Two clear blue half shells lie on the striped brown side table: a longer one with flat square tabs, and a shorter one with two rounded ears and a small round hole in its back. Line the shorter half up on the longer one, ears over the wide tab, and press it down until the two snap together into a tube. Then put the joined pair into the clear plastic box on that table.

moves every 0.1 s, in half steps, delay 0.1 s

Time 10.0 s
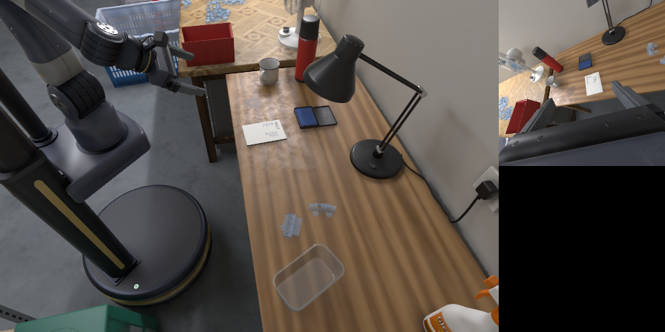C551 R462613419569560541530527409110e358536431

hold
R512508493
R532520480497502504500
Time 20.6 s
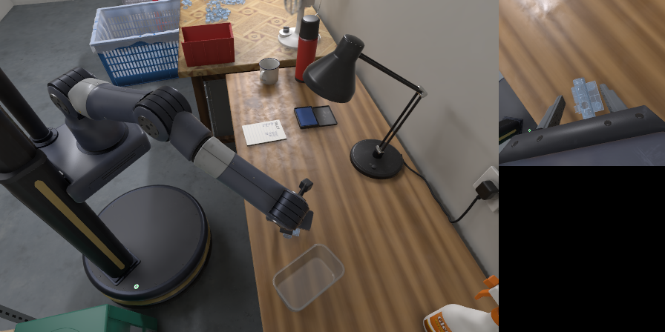C551 R523692355511591539596500471078e450605373

R500498500500500500532
hold
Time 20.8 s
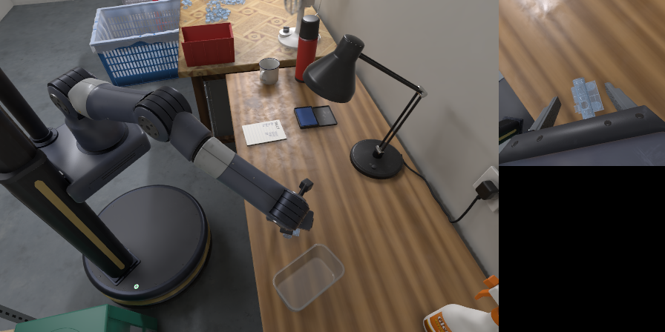C551 R523692355511591539596501471096e450606373

hold
hold
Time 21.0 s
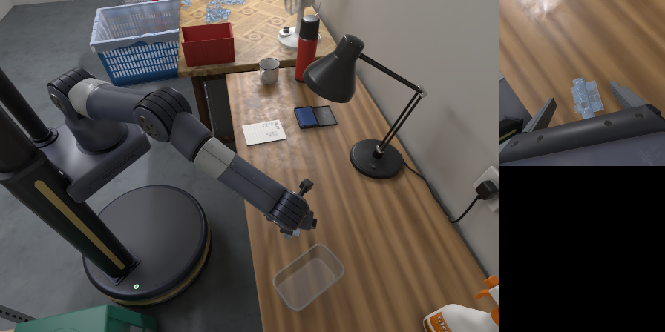C551 R523692355511591539596501471109e450606373

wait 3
R499498503
R498486501497498499500
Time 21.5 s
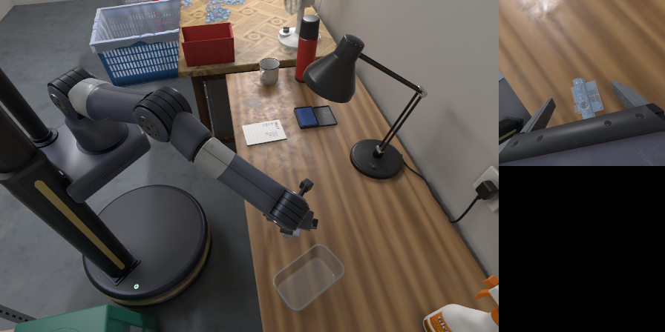C551 R523692355511591539596500471110e450605373

R496466502496494500500
R494452501488478502500
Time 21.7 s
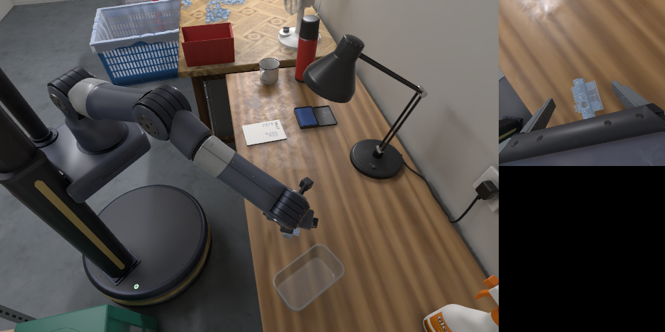C551 R523689355511592538596500473110e450603374

R492448498477458504500
R492454498470444503500
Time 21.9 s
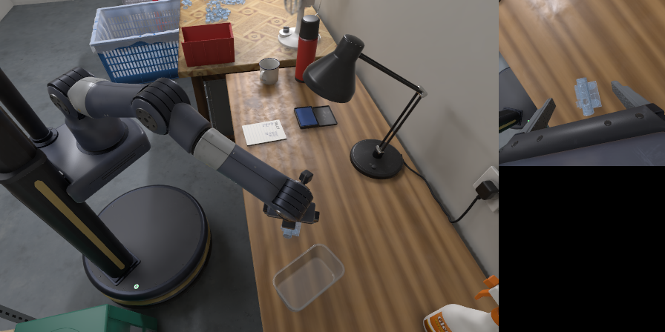C551 R522683354504595532599500488110e451600376

R491466496466442500500
R493476495466442496500
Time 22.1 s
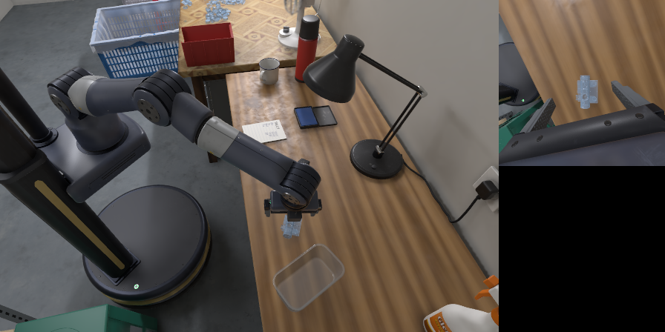C551 R522680354498598520599500510110e451596380

R494482494467442493500
R497488495466442489500
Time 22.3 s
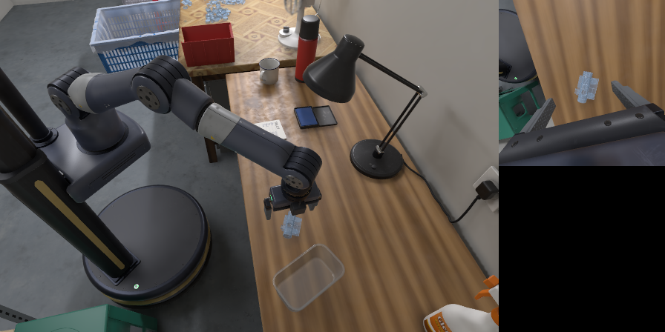C551 R521678353498599510596499527110e451593382

R499490498469442485500
R501492497470442482500
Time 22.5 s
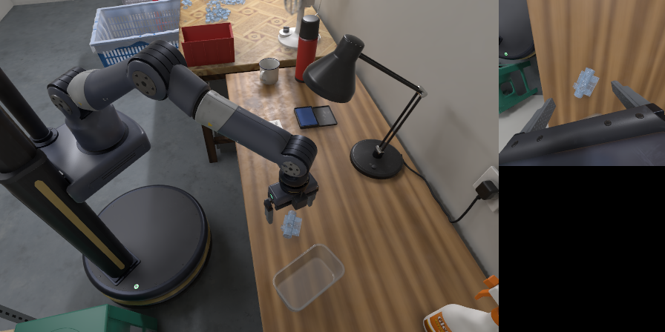C551 R521677353501600498588500547110e450587385

R501496497472442479500
R502500499476442477500
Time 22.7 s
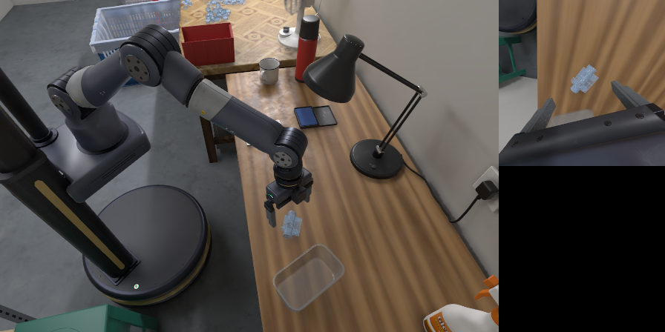C551 R522677352510599489575500566110e448580388

R504502500479442475500
R504506500484450475500
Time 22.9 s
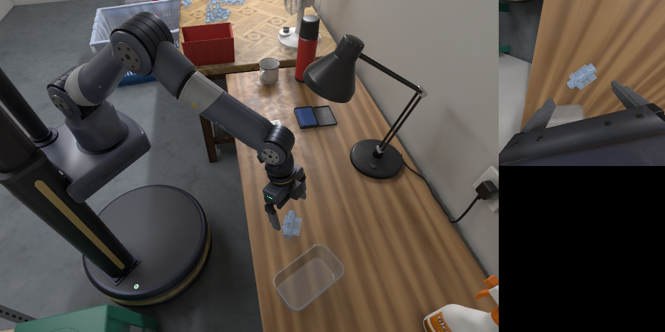C551 R522677352525596484555500584110e444573390

R503506501487456475500
R504506503492466482500
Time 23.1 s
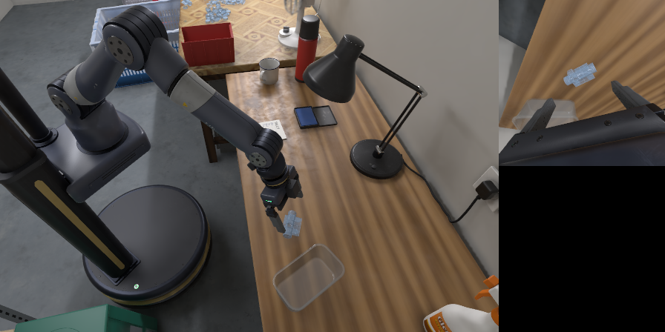C551 R523678352533593484543500590110e442572390

R504506503496478489500
R501504502498488492500
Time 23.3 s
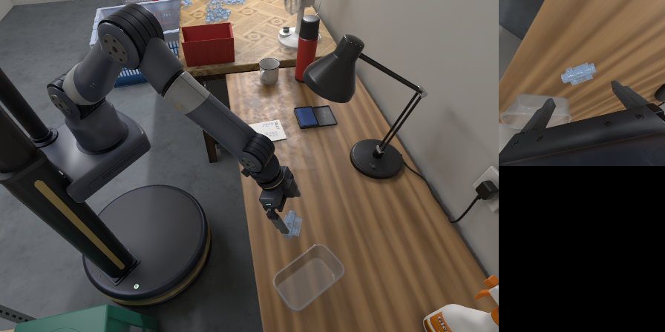C551 R523678353541590486533500595110e441570389

hold
hold
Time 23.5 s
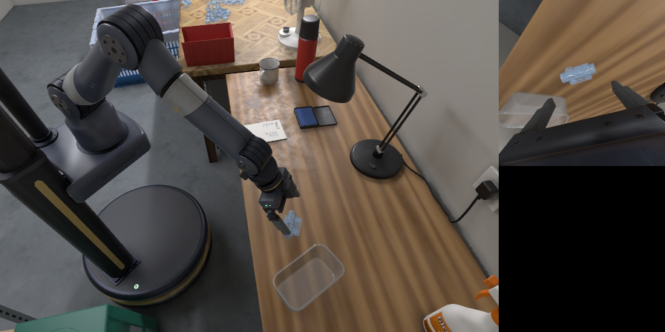C551 R523679353543589487529500596110e441570388

hold
R502518499500498500490
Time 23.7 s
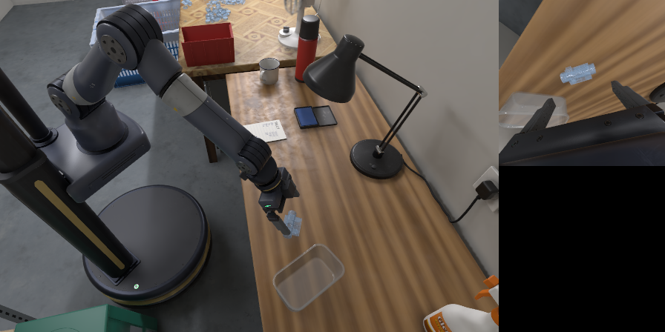C551 R523679353543589487529500596110e441570388

R504540498500496500500
R502552499500496500500
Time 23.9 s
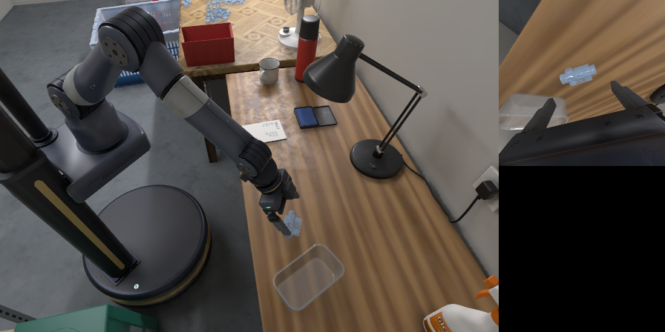C551 R524683352543589487528500596100e442573387

R501550502
R500540500500498500500
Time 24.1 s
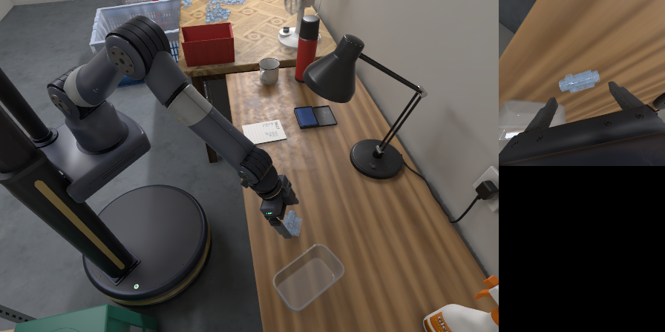C551 R524688352544589488527500596100e443575387

R498528501
R500510500
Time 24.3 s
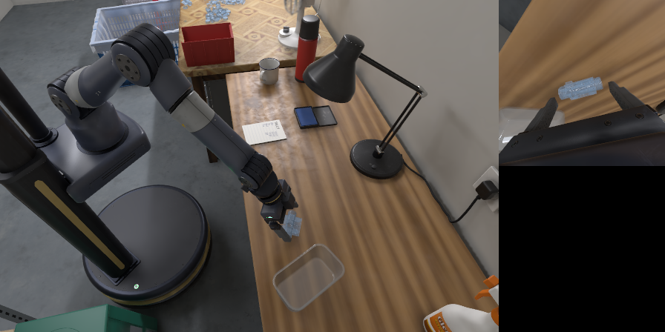C551 R524692352544589488526500597100e445579385

hold
hold
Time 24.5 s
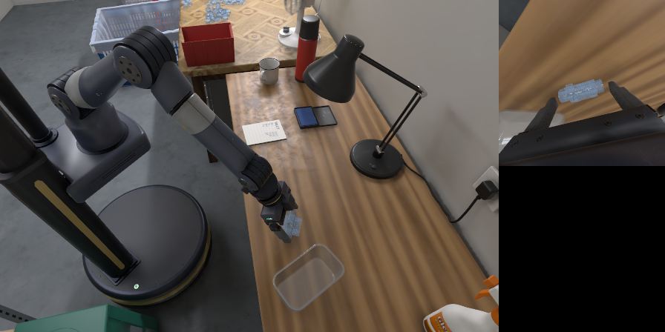C551 R524693352544589488526500597100e446579385

hold
R498498501500500500460
R498498501500500500460
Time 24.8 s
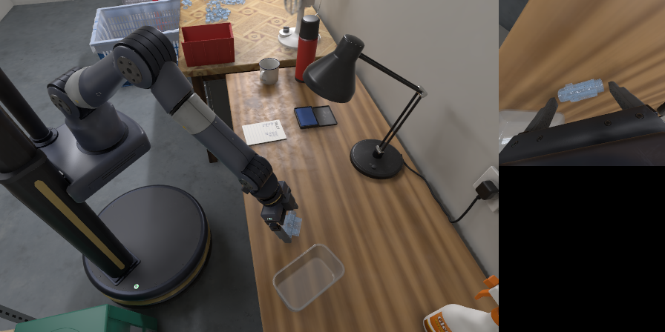C551 R524693352544589488526500597100e446579385

R498498501500500500460
R498498501499500498460
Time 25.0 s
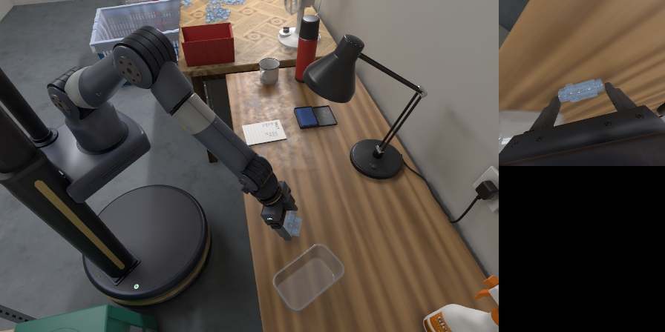C551 R524693352543589488526500597080e446579385

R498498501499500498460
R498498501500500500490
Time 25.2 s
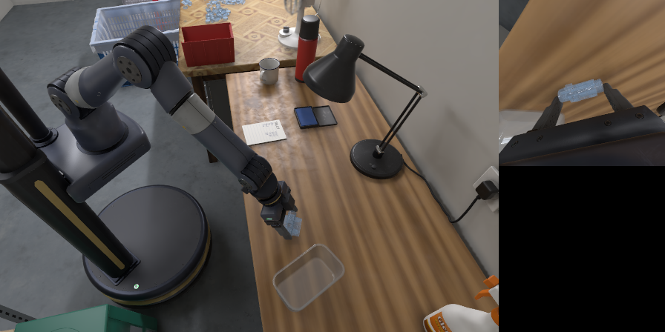C551 R524693352544589488526500597080e445579385

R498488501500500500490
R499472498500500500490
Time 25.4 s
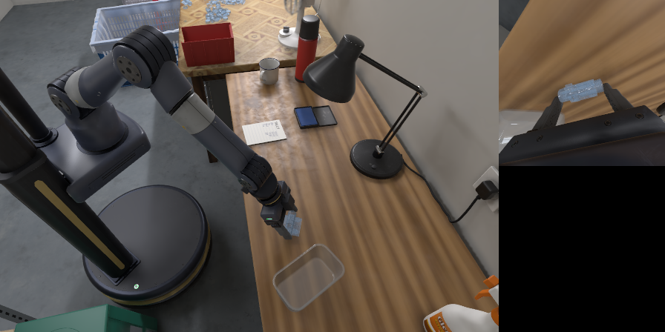C551 R524692352544589488526500597080e445579385

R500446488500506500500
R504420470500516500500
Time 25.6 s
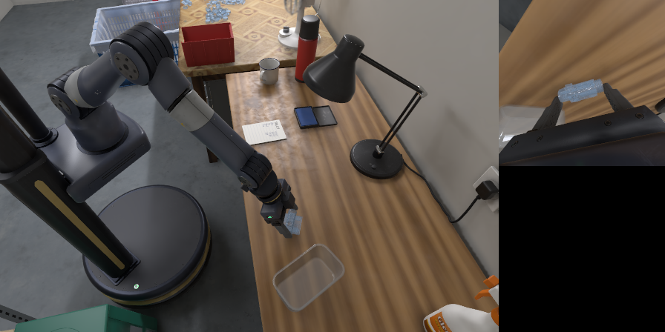C551 R524689352544589488527500596080e445577386

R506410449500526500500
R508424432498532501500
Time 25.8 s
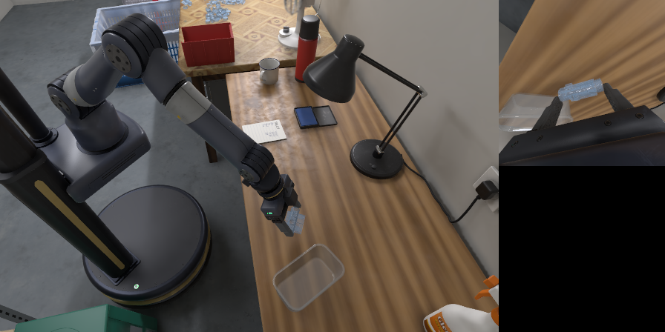C551 R525677346542589484537500593080e441572386

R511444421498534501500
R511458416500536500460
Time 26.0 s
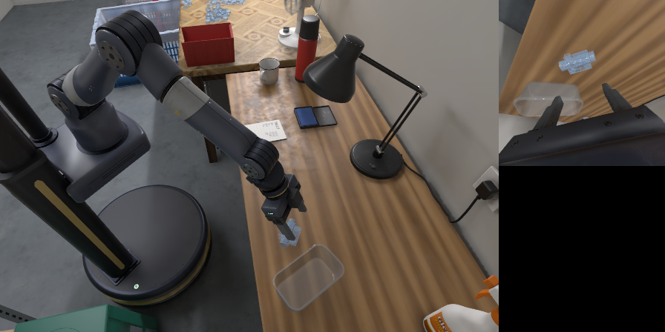C551 R526671337540589478548500588070e440573385

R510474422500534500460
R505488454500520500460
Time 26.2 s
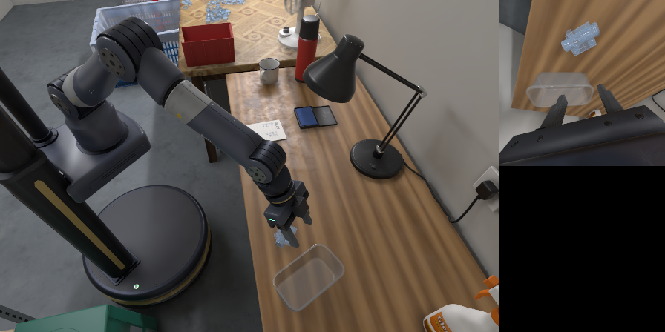C551 R527668330537589474557500582056e441574383

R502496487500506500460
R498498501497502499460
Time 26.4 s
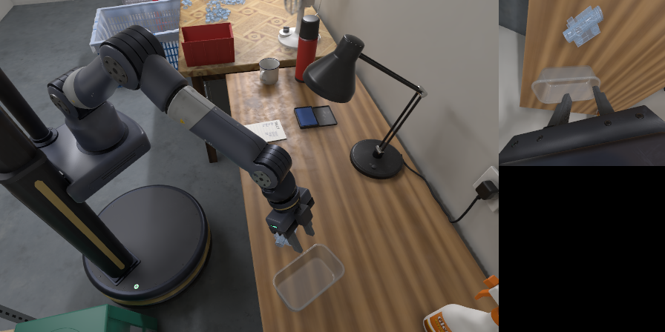C551 R528668327536589473561500579034e442577381

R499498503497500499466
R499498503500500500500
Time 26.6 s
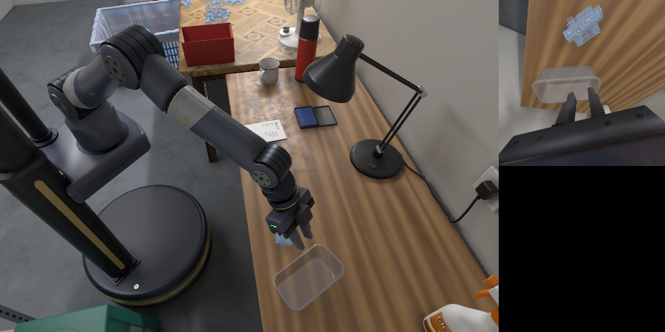C551 R528668327536589472562501579016e442576381

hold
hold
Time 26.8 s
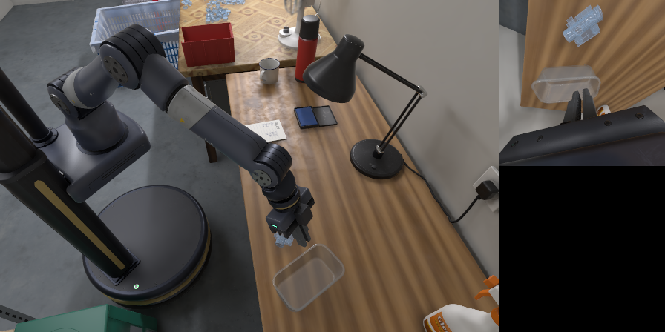C551 R528668327535589472562500579000e442577381

hold
R490504519501494502540
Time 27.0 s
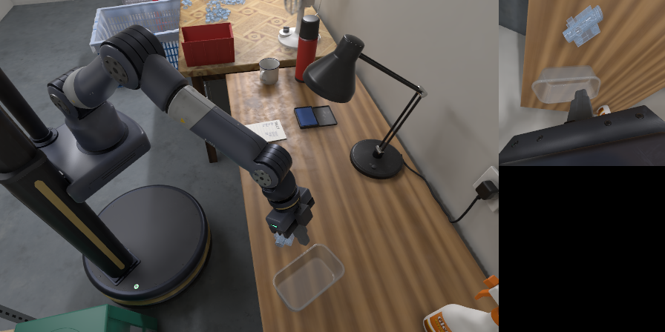C551 R528668327535589472562500579000e442577381

R480510538501486502540
R473512554502478504540
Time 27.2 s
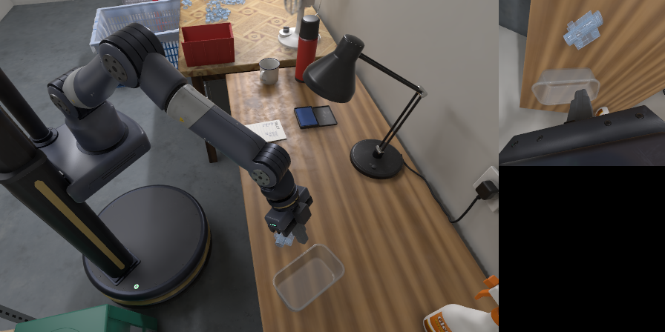C551 R527668329536590474559500581003e441576382

R469516560502474504540
R471528559502472504540
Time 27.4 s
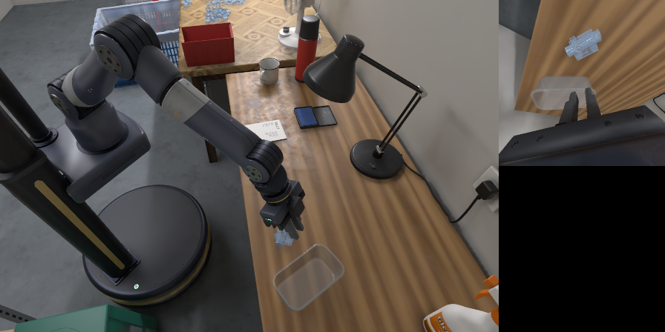C551 R524670335536590477552501585021e440573383

R474538553502474504540
R483540535504482503540
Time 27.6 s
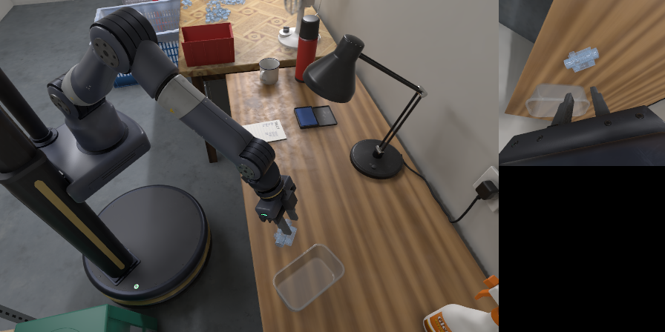C551 R521674341538591482543501590039e439570385

R489536522503490501540
R494522510500496500540
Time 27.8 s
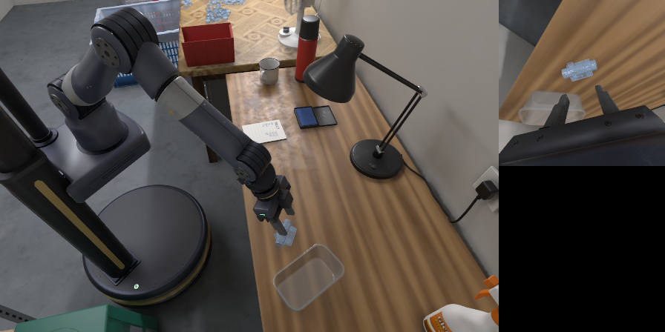C551 R519679345538591485537500593062e439571385

R496506505500498500540
R498498501500500500540
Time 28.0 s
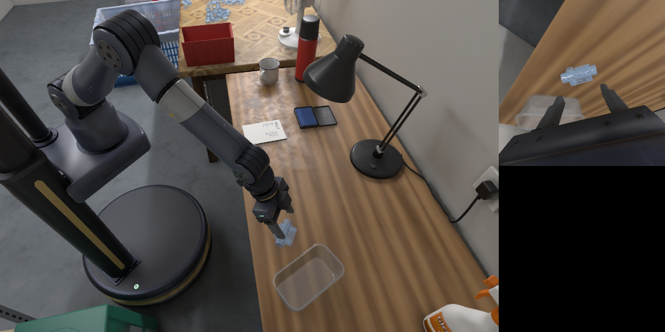C551 R519680345538591485536500593080e440571385

hold
hold
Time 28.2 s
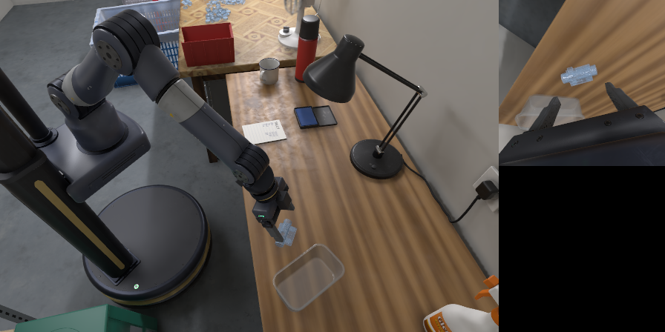C551 R519680345538591485537500593098e440571385

hold
hold
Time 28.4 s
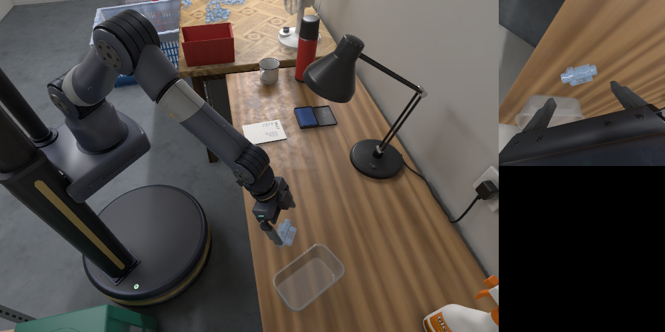C551 R519680345538591485537500593110e440571385

hold
R498518501500500500490
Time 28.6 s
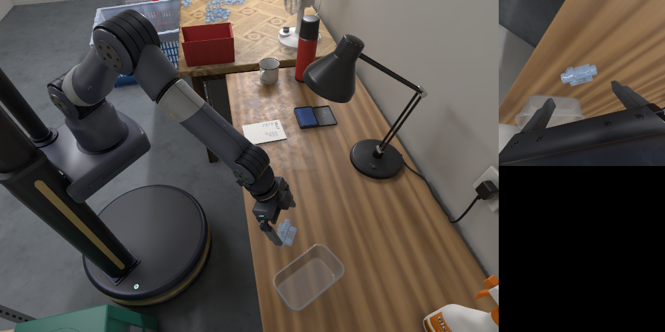C551 R519680345538591485537500593110e440571385

R499540503500502500500
R499552503
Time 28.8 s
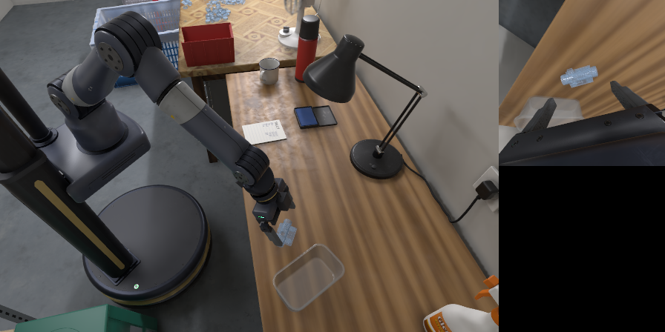C551 R519683345538591485537500593102e440572385

R499550503
R498540501
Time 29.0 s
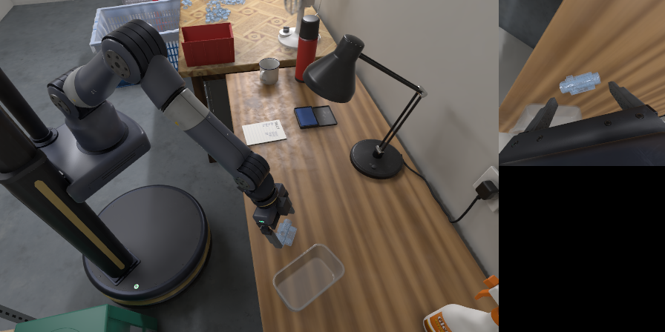C551 R519688346538591485537500593100e442575384

R500526500
R498512501
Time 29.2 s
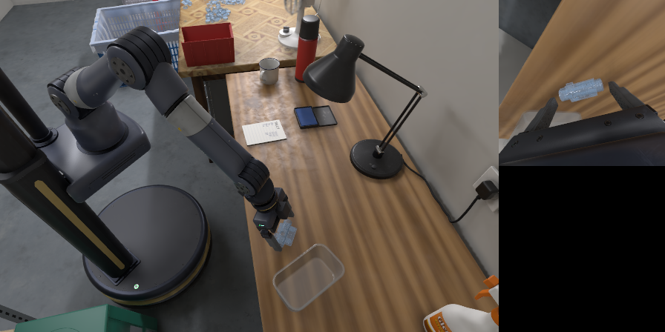C551 R519693345538591485537500593100e444579383

hold
hold
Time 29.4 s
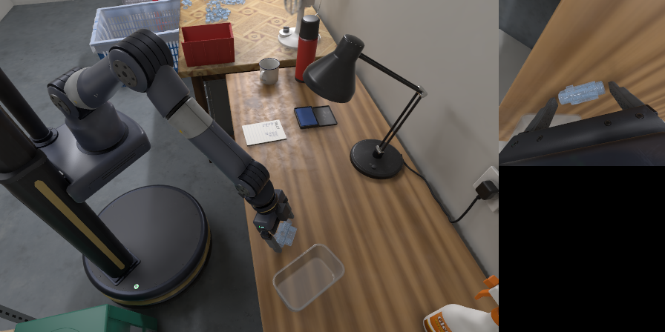C551 R519694346538591485537500593100e444579383

hold
R500498500500500500460
R500498500500500500460
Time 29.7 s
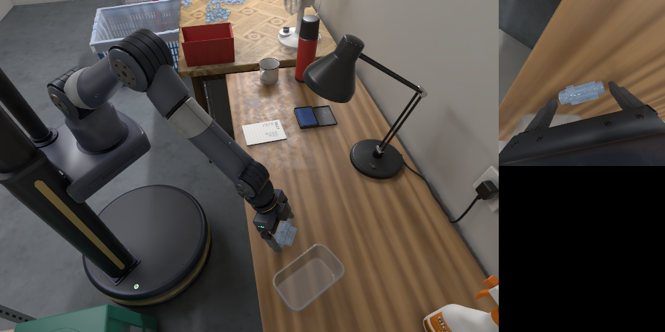C551 R519694346538591485537500593100e444579383

R498498501500500500460
R498498501500500500460
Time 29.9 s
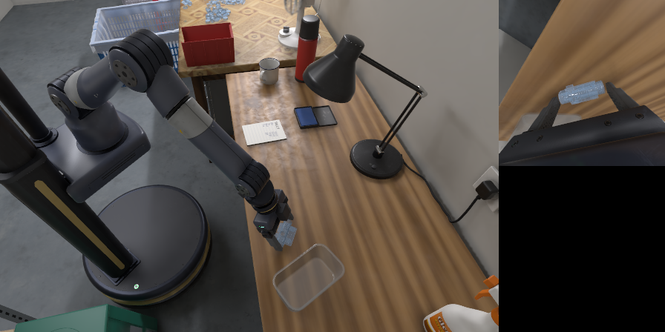C551 R519694345538591485537500593086e444579383

R498498501500500500460
R498498501500500500490
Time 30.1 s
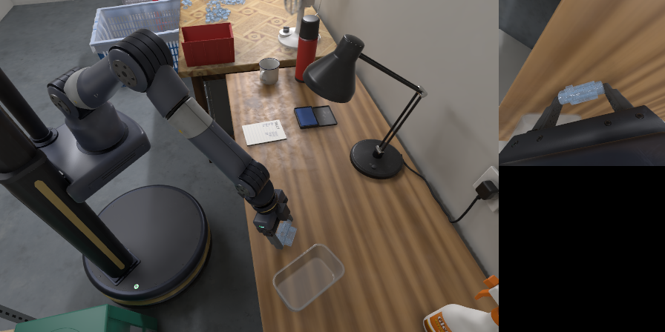C551 R519694345538591485537500593080e444579383

R499496503500500500490
R500482500500500500490
R501464497500502500500
